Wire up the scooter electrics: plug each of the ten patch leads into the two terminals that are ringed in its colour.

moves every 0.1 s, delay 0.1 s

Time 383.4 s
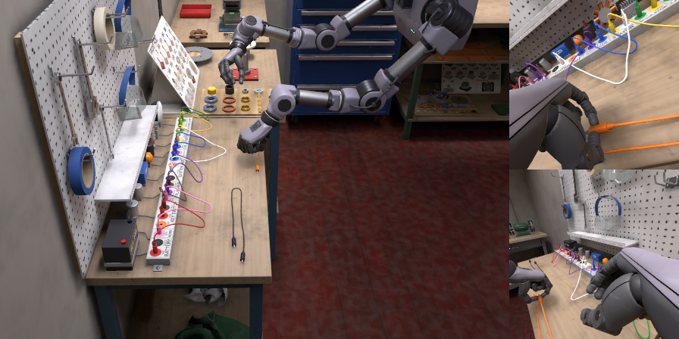C534 R479705697527571435419480445022t515528624i522566626m505565625r489540566l473538559e565683750 L491742634502600509596495527000t515466608i522445609m505456564r488458556l473461552e592699655

L489480550523495493500
L489479555525495492500i499507496r500499500l500499499
L489477556526495491500
L490478556525495491500
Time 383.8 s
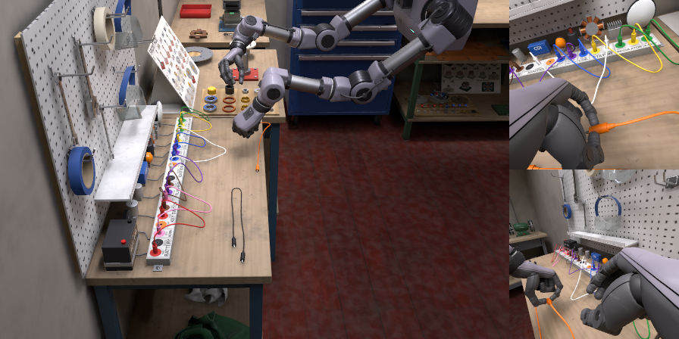C534 R478705697527571435419480445022t515528624i522566626m505565625r489540566l473538559e565683750 L488734654510592538593478529001t515466608i522445609m505455563r488457556l472460551e586693658

L491477555525495491500
L492479553523496491500
L494481547521497491500
L495485536516497493500
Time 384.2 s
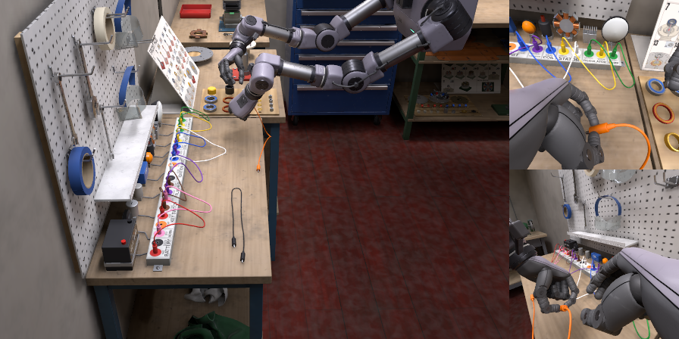C534 R478705697527571435419480445022t515528624i522566626m505565625r489540566l473538559e565683750 L484723680519570569586455523001t515466608i522445609m505455563r488457556l472460551e578683662

L497490523510498496500
L499495511505499498500
L500499503
hold
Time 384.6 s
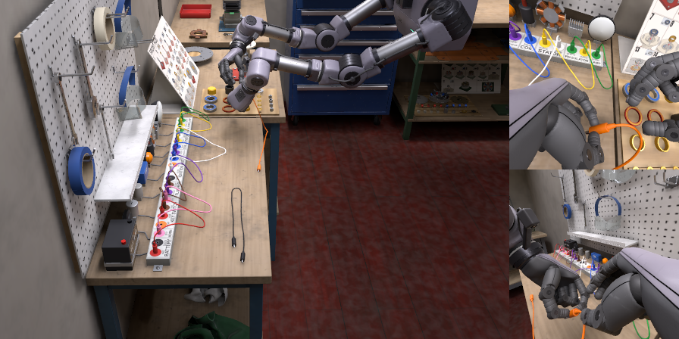C534 R478705697527571435419480445022t515528624i522566626m505565625r489540566l473538559e565683750 L484720687520562576584449520001t515466608i522445609m505455563r488457556l472460551e577681663

hold
hold
hold
L500500499
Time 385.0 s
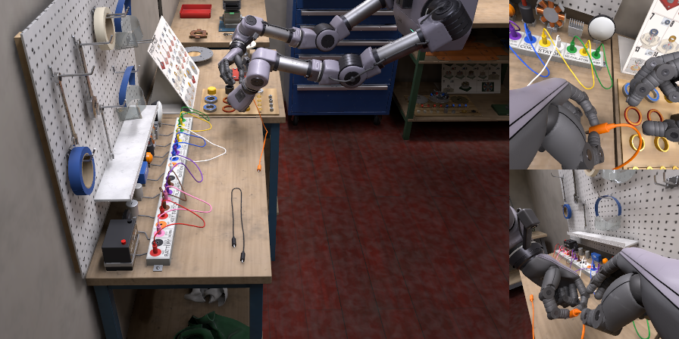C534 R478705697527571435419480445022t515528624i522566626m505565625r489540566l473538559e565683750 L484720687520562576584449520001t515466608i522445609m505455563r488457556l472460551e577681663

hold
hold
hold
R504507496496503502500
R509513492493505503500
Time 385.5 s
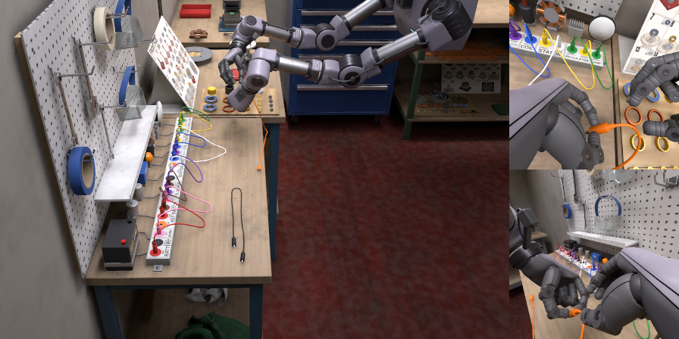C534 R478705697527571435419480445022t515528624i522566626m505565625r489540566l473538559e565683750 L484720687520562576584449520001t515466608i522445609m505455563r488457556l472460551e577681663

R512518488493505503500
R509515488494504502500 L500501500
R506513488
R505511489t500501500i500497500m500498500
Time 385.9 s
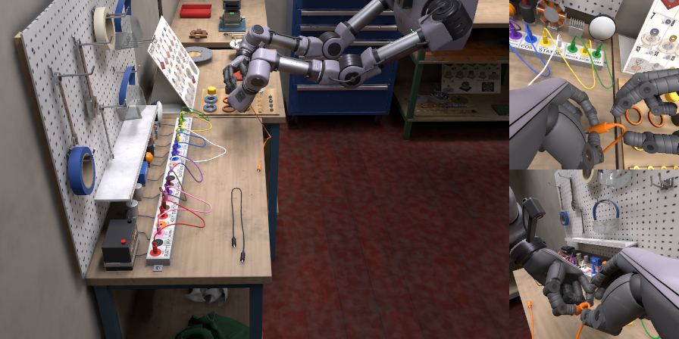C534 R482711693520566427417472452022t515528624i522566626m505566625r489540566l473538559e572691748 L484721686520562576584449520000t515466608i522445609m505455563r488457556l472460551e577681663

R503508491t500505500i499494500m500495500
R501506495i499494500m500495500
R500503498t500504500i499493499m500494499
Rt500504500i499493499m500494499
